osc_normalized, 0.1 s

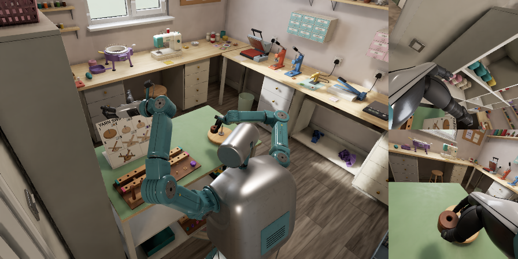R 600 -218 170, 27 32 -91, 76 -65 0, 29, tips 15 16 124, 15 76 125, 6 44 63. L 475 414 631, 100 5 -7, 7 -94 34, 96, tips 15 12 123, 21 -106 124, 4 -106 125. Base. Camera -365 627 1120, 65 -46 -60, -55 -83 3

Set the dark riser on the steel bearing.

[0.039, -0.146, 0.010, -0.001, 0.011, -0.039, 0.71, 0.000, 0.000, 0.000, 0.000, 0.000, 0.000, 0.000, 0.000, 0.000, 0.000, 0.000, 0.000, 0.000, 0.000, 0.000, -1.00, 0.000, 0.000, 0.000, 0.000, 0.000, 0.000, 0.000, 0.000, 0.000, 0.000, 0.000, 0.000]
